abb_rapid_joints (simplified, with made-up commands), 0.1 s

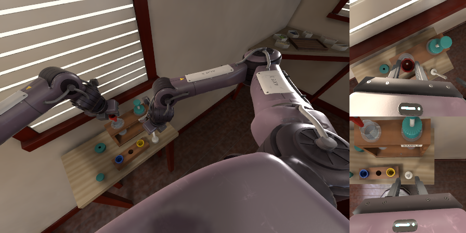R joints 82 48 -98 120 -67 -30 -37, 460 -137 160, 38 8 -92, 22 -98 0, 38. L joints 84 19 -86 82 -72 -20 -55, 590 1 214, 36 -16 -92, -40 -92 0, 37. Torso joints 805. Base. Camera 119 -41 707, 50 -32 -80, -53 -85 0
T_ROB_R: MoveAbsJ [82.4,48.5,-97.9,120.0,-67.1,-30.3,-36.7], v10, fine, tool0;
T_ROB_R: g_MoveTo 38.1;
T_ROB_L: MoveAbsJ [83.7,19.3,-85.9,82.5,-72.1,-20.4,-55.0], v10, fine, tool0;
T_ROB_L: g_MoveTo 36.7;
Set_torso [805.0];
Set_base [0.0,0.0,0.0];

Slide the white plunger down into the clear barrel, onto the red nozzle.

T_ROB_R: MoveAbsJ [82.5,48.5,-97.8,120.1,-67.1,-30.4,-36.7], v10, fine, tool0;
T_ROB_L: MoveAbsJ [83.3,18.7,-86.2,80.8,-71.1,-20.9,-55.4], v100, fine, tool0;
T_ROB_L: g_MoveTo 31.7;
